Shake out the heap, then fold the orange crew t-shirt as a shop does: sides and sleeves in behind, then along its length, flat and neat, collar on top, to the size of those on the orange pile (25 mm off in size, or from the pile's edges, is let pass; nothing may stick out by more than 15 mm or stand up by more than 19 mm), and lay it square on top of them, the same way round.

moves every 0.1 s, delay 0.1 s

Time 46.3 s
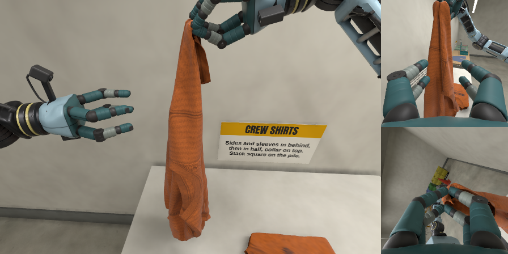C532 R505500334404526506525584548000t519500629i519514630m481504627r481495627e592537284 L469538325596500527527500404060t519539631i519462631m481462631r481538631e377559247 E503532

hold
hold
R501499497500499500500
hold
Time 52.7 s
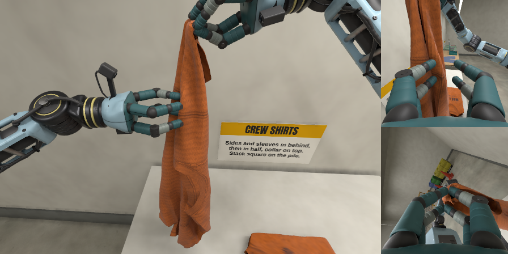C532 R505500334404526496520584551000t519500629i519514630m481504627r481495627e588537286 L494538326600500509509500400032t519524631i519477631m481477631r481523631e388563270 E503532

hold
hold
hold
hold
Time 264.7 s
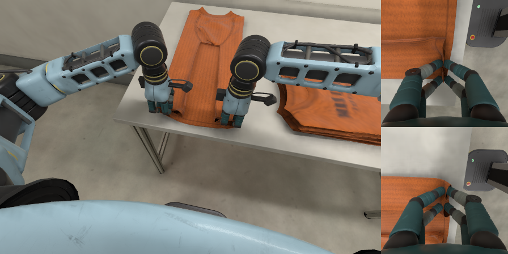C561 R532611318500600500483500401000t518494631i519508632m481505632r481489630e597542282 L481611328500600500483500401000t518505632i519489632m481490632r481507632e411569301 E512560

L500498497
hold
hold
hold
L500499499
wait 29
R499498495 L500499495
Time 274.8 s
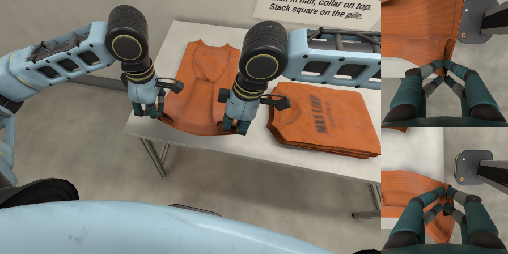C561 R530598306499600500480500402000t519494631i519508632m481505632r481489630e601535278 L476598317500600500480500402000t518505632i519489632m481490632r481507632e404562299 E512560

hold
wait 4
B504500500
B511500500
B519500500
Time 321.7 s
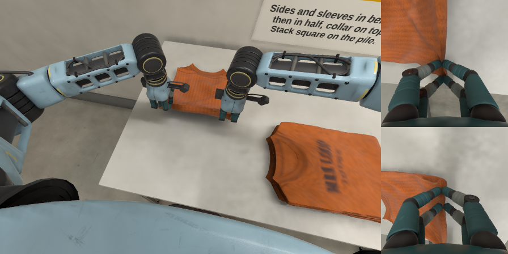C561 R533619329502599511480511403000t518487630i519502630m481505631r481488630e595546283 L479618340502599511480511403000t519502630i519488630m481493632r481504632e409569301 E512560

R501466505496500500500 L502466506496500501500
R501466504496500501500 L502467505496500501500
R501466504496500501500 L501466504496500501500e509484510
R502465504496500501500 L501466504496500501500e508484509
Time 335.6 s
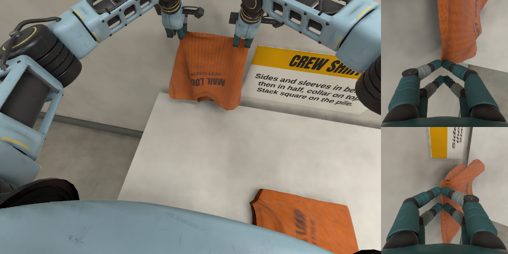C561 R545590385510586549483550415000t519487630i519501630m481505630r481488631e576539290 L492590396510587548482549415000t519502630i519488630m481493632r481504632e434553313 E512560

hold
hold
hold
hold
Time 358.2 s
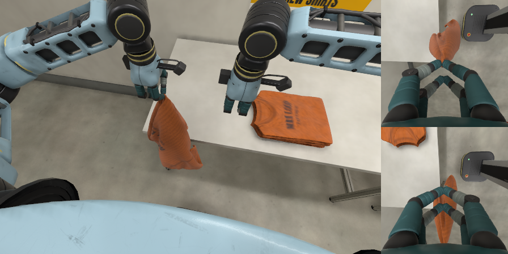C561 R531593317501600508480508402000t519493631i519504631m481502630r481491630e599534279 L478593328502600508480508402000t519502630i519487630m481493632r481504632e406556302 E512560

hold
hold
hold
hold
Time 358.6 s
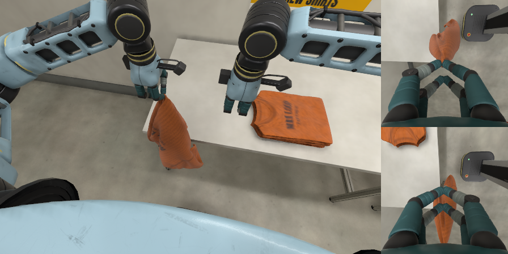C561 R531593317501600508480508402000t519493631i519504631m481502630r481491630e599534279 L478593328502600508480508402000t519502630i519487630m481493632r481504632e406556302 E512560

hold
hold
hold
hold
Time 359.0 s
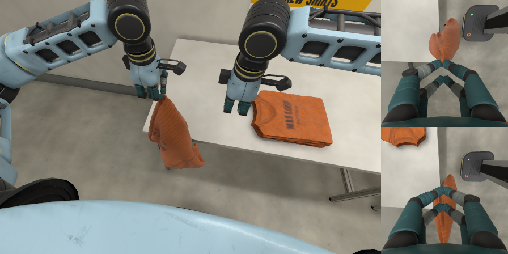C561 R531593317501600508480508402000t519493631i519504631m481502630r481491630e599534279 L478593328502600508480508402000t519502630i519487630m481493632r481504632e406556302 E512560

hold
B501500500
B506500500
B514499501
B522498501
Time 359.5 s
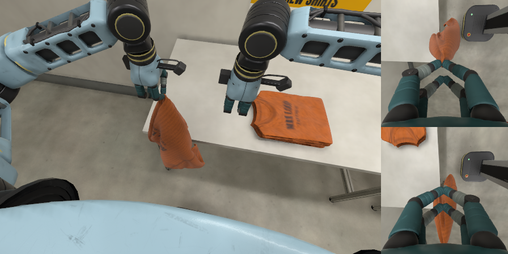C561 R531593317502600509480509402000t519493631i519504631m481502630r481491630e599534280 L478593328502600508480509402000t519502630i519487630m481493632r481504632e406556302 E512560

B530497501
B537497501
B543497501
B547497501
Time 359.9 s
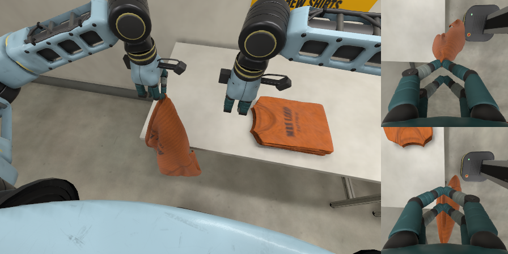C561 R531593318502600508480509402000t519493631i519504631m481502630r481491630e599534280 L478593329502600508480508402000t519502630i519487630m481493632r481504632e406556303 E512560

B551496501
B553496502
B554496502
B554496501
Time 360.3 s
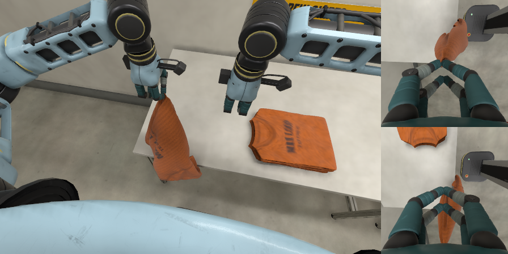C561 R531593317502600508480509402000t519493631i519504631m481502630r481491630e599534280 L478593328502600508480508402000t519502630i519487630m481493632r481504632e406556302 E512560

B552495501
B550496501
B546496501
B541497501
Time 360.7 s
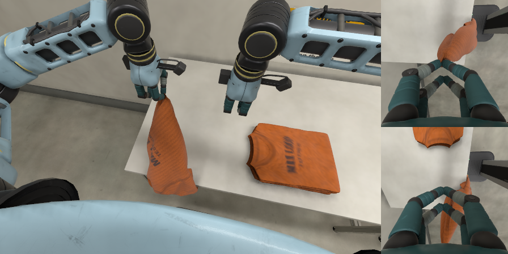C561 R531593317501600508480508402000t519493631i519504631m481502630r481491630e599534279 L477593328502600508480508402000t519502630i519487630m481493632r481504632e405556301 E512560

B534497501
B528498501
B520499501
B512499501
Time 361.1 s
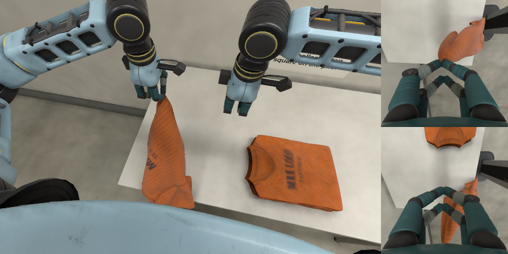C561 R531593316501600508480508402000t519493631i519504631m481502630r481491630e599534278 L477593327502600508480508402000t519502630i519487630m481493632r481504632e405556300 E512560

hold
hold
hold
hold
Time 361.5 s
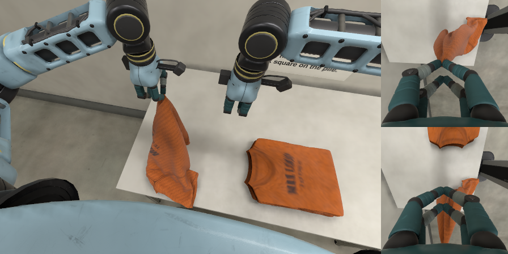C561 R531593317501600508480508402000t519493631i519504631m481502630r481491630e599534279 L477593327502600508480508402000t519502630i519487630m481493632r481504632e405556301 E512560

hold
hold
hold
hold
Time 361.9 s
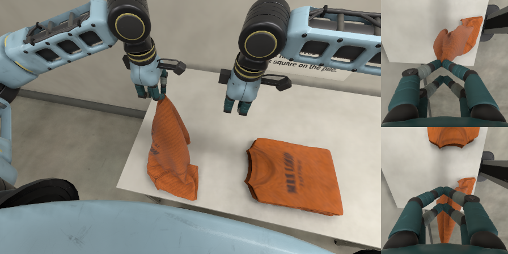C561 R531593317501600508480508402000t519493631i519504631m481502630r481491630e599534279 L478593328502600508480508402000t519502630i519487630m481493632r481504632e406556302 E512560

hold
hold
hold
hold
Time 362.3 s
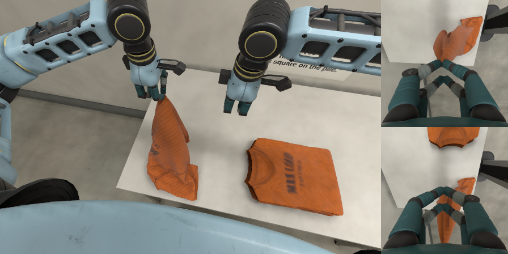C561 R531593317501600508480509402000t519493631i519504631m481502630r481491630e599534279 L478593328502600508480508402000t519502630i519487630m481493632r481504632e406556302 E512560

hold
hold
hold
hold
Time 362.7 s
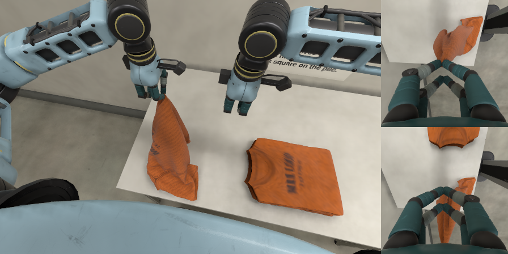C561 R531593317501600508480508402000t519493631i519504631m481502630r481491630e599534279 L478593328502600508480508402000t519502630i519487630m481493632r481504632e406556302 E512560

hold
hold
hold
hold
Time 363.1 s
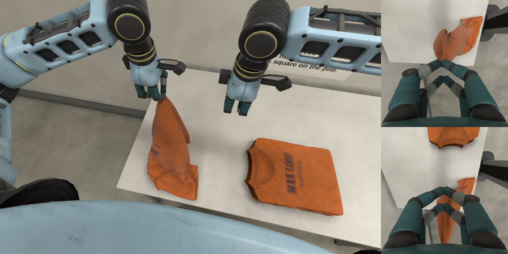C561 R531593317501600508480508402000t519493631i519504631m481502630r481491630e599534279 L478593328502600508480508402000t519502630i519487630m481493632r481504632e406556302 E512560

hold
hold
hold
hold
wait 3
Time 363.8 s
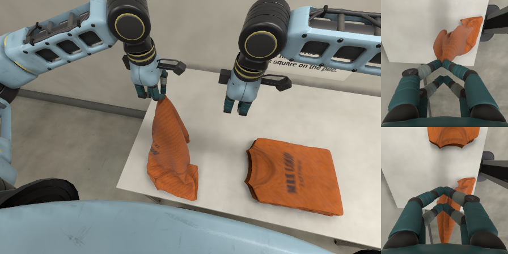C561 R531593317501600508480508402000t519493631i519504631m481502630r481491630e599534279 L478593328502600508480508402000t519502630i519487630m481493632r481504632e406556302 E512560

hold
hold
hold
hold
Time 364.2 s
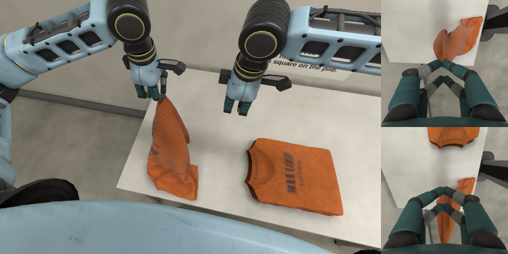C561 R531593317501600508480508402000t519493631i519504631m481502630r481491630e599534279 L478593328502600508480508402000t519502630i519487630m481493632r481504632e406556302 E512560

hold
hold
B501500500
B507500500
B517500500
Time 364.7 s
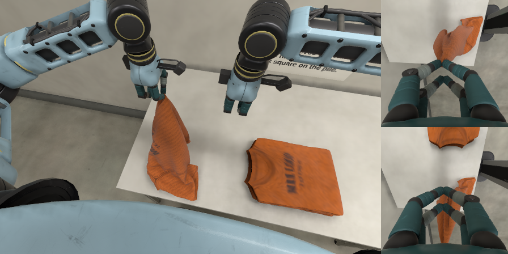C561 R531593317501600508480509402000t519493631i519504631m481502630r481491630e599534279 L478593328502600508480508402000t519502630i519487630m481493632r481504632e406556302 E512560

B528500500
B537499499
B544499499
B548499499
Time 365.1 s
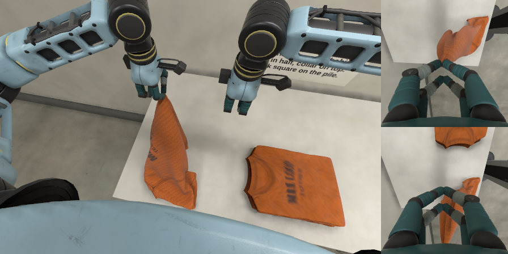C561 R531593318502600508480509402000t519493631i519504631m481502630r481491630e599534278 L478593329502600508480509402000t519502630i519487630m481493632r481504632e406556301 E512560

B549500500
B547500500
B543499500
B536499499
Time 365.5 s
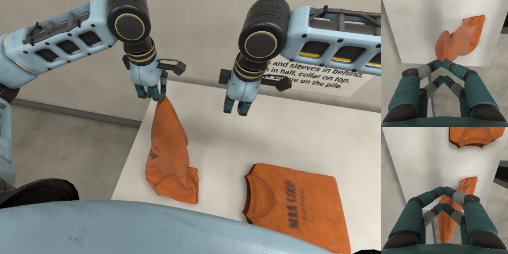C561 R531593317501600508480508402000t519493631i519504631m481502630r481491630e598534276 L477593328502600508480508402000t519502630i519487630m481493632r481504632e405556299 E512560

B527500499
B517500500
hold
hold
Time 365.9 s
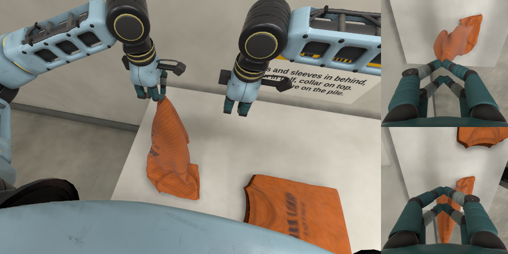C561 R531593316501600508480508402000t519493631i519504631m481502630r481491630e599533277 L477593327502600508480508402000t519502630i519487630m481493632r481504632e405556299 E512560

hold
hold
hold
hold
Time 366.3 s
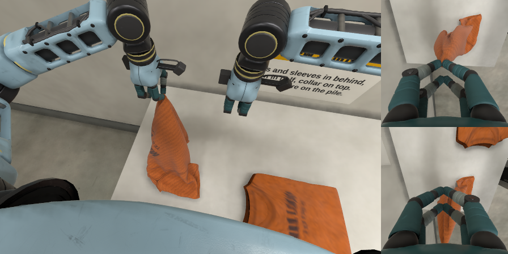C561 R531593317502600509480509402000t519493631i519504631m481502630r481491630e599534280 L478593328502600508480509402000t519502630i519487630m481493632r481504632e406556303 E512560

hold
hold
hold
R500499497
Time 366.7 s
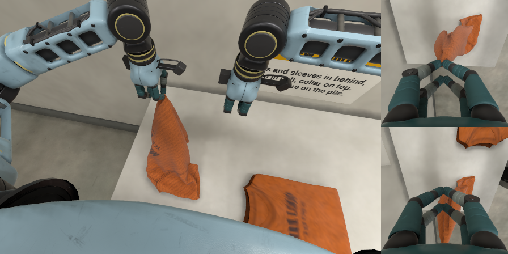C561 R531593317501600508480508402000t519493631i519504631m481502630r481491630e599534279 L478593328502600508480508402000t519502630i519487630m481493632r481504632e406556301 E512560

hold
hold
hold
hold
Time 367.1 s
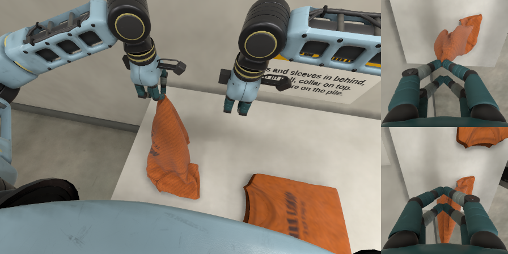C561 R531593317501600508480508402000t519493631i519504631m481502630r481491630e599534279 L478593328502600508480508402000t519502630i519487630m481493632r481504632e406556302 E512560

hold
hold
hold
hold
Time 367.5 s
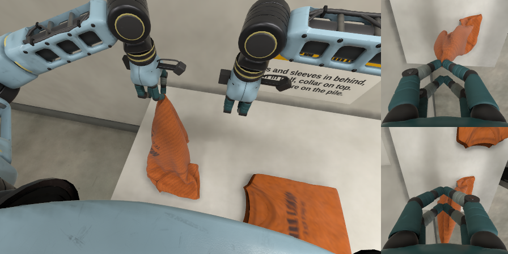C561 R531593317501600508480508402000t519493631i519504631m481502630r481491630e599534279 L478593328502600508480508402000t519502630i519487630m481493632r481504632e406556302 E512560

hold
hold
hold
R508501494t500510495i500485491m500487493r500514494 L505505499
R517503490t500498499i500500497m500502498r500501498 L510512500500500499500
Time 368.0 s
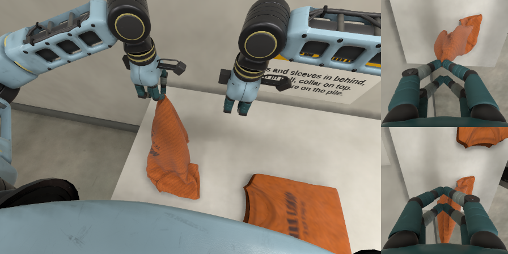C561 R531593317501600508480508402000t519493631i519504631m481502630r481491630e599534279 L478593328502600508480508402000t519502630i519487630m481493632r481504632e406556302 E512560

R530507484t500484500i500518500m500520501r500486501 L519523501501500498500
R539510479t500479500i500524500m500525501r500481501 L525530502501500497500
R544512475t500483501i500521501 L529536501502500496500
R545513474 L530537502502500496500
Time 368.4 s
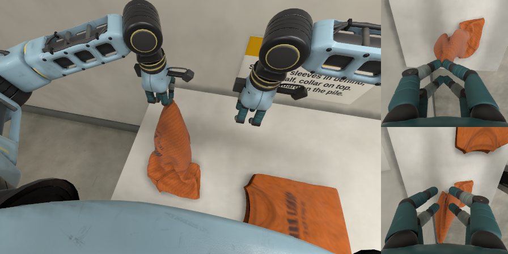C561 R541595312501600509480509402027t519477631i519520631m481520631r481479631e607535274 L484601329504600508480509402000t519502630i519487630m481493632r481504632e409559303 E512560

R544514474500499499500e532507462 L530539501502500496500
R542516474 L530539501502500496500
R540517474m500501500 L530539500502501495500
R538518474 L530540500502502495500
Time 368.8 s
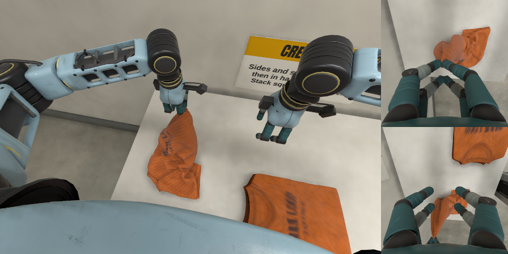C561 R555600304501600509481509402039t519472631i519528631m481527631r481472631e618538261 L493614330507599510481511402000t519502630i519487630m481493632r481504632e415565305 E512560

R537520473 L531540500502503495500
R536522473 L531541500502504495500
R535524473 L532541500503504495500e523517501
R534525474 L531542499503504495500
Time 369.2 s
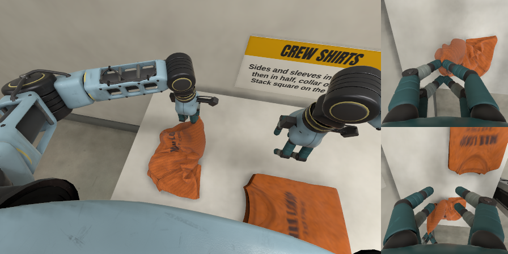C561 R567607296501600509481509402039t519472631i519528631m481528631r481472631e626543246 L504627331512599511478514403000t519502630i519487630m481493632r481504632e422572306 E512560

R532525474 L531541499503504495500
R531525475 L531541498502504495500
R528525475 L530541498503504495500
R527525476 L530542497503504495500
